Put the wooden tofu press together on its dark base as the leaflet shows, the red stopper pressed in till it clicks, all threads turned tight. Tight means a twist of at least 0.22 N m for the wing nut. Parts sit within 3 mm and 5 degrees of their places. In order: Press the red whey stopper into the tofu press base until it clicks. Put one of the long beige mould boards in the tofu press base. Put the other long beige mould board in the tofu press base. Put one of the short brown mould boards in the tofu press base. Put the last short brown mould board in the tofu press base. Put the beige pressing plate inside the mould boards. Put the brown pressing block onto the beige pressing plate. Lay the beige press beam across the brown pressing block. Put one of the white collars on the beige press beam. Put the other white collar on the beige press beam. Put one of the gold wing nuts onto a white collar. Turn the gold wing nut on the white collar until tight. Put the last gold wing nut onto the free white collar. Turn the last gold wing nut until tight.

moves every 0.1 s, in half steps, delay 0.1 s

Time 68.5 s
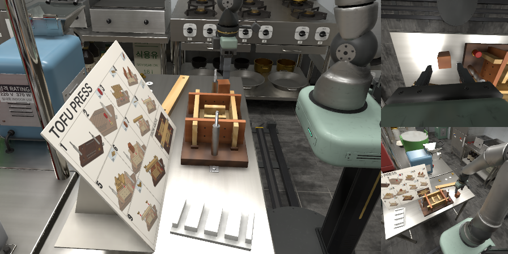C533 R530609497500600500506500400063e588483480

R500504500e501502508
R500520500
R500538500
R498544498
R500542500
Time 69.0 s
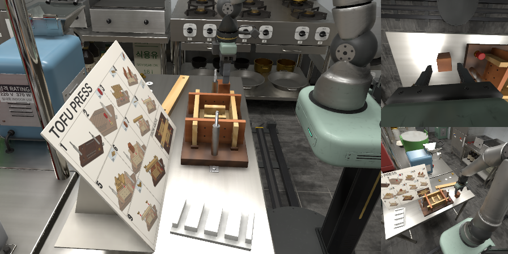C533 R530616497500600500506500400063e584485484

R500534500
R500526500
hold
R500504500
hold
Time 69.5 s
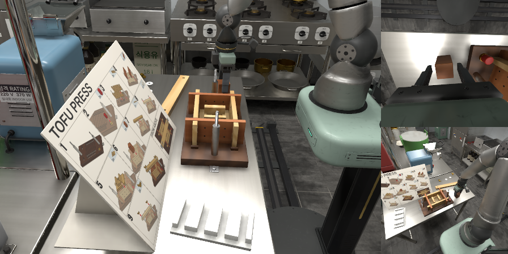C533 R530622497500600500506500400063e580488487

hold
R500498500500500500460
R500498500500500500460
R500500500500500500460
R500500500500500500490
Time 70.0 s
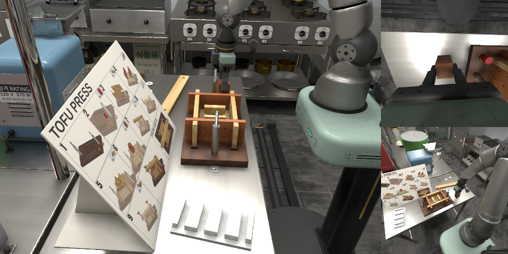C533 R530622497500600500506500400039e580488487

R500500500500500500490
R500500500500500500490
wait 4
R502476498
R503450496
R511428489
R516418482500502500500
R523410475500504500500
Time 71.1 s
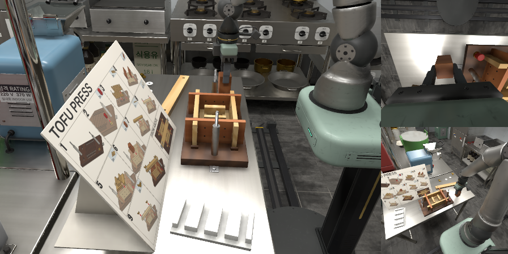C533 R532609496500600500506500400039e592482477

R522410469500504500500
R516418455500504498500
R508432438500506498500
R498458420
R488482407500504500500
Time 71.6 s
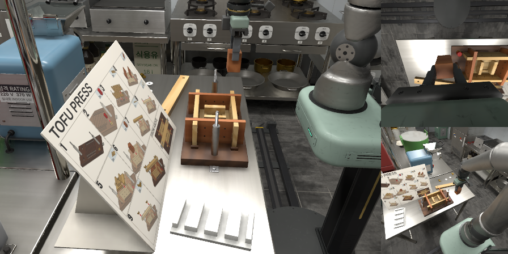C533 R536588483500600501501501400039e608478460

R479498402498504500500
R475506402498504500500
R468514407498504500500
R461524414498504500500
R456532423500504500500
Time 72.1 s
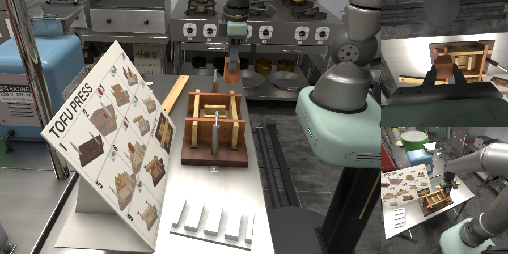C533 R529589456500600500497500400039e601479462

R455534433500504500500
R463528450
R476518469e456512518
R490508483
R496502497
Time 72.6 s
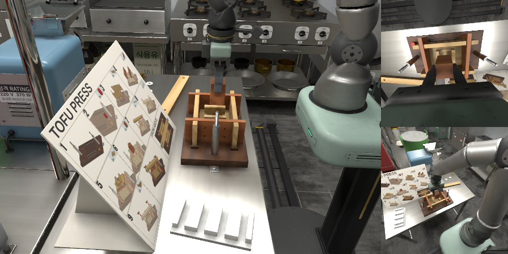C533 R519596442500600500495500400039e586482468

R500500500
hold
R500500500500502500500
hold
hold
